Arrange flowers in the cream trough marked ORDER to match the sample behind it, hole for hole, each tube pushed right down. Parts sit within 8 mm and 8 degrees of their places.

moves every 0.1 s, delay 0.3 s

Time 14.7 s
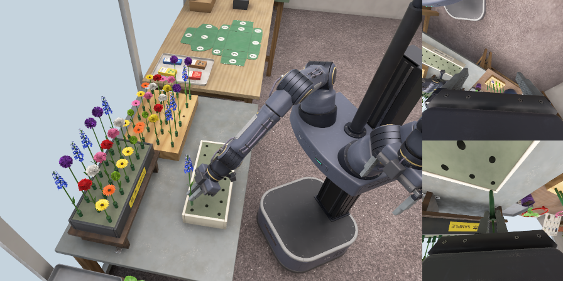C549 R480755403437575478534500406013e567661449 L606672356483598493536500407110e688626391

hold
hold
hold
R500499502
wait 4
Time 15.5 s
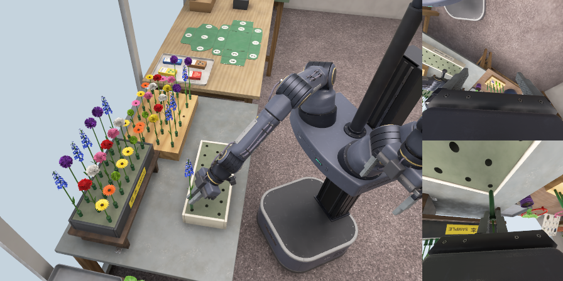C549 R480758402437574477534500406013e567663448 L606672356483598493536500407110e688627391

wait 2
R501502502500500499500
R501506502501500498500
R500513503
R500519502
R501525501
R501526501
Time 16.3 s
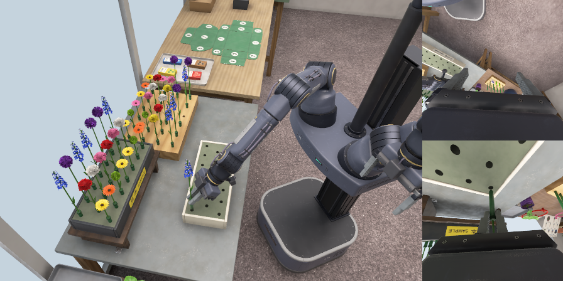C549 R480759402438575478534500406013e566664448 L606672356483598493536500407110e688627391

R501524501
R501519501
R501513502
R500505501500500501512
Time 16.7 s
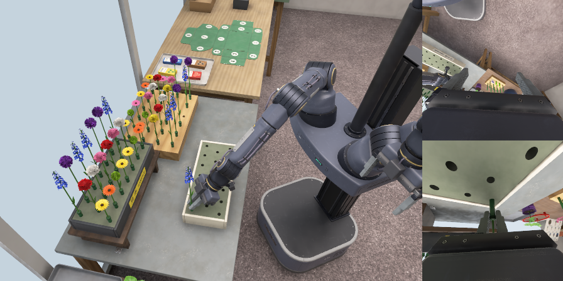C549 R480770402438576478534501406013e565671446 L606672356483598493536500407110e688627391

hold
hold
hold
hold
